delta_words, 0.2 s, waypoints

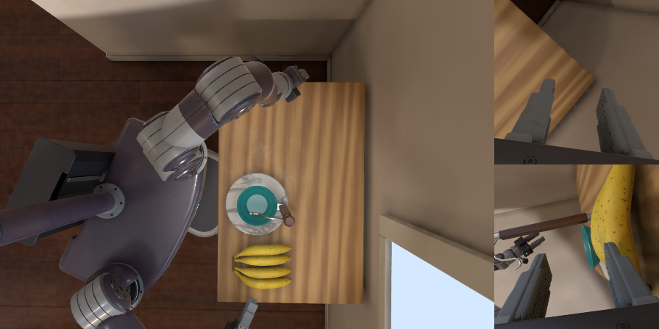R -21 1269 -452, 43 13 89, -5 99 -12, 55. L 105 1122 229, 40 87 28, 72 -49 49, 44. Base. Camera 2172, -3 100 -1, 100 3 0

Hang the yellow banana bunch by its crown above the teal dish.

R down 9 L down 10 tipaway 0 B500500500
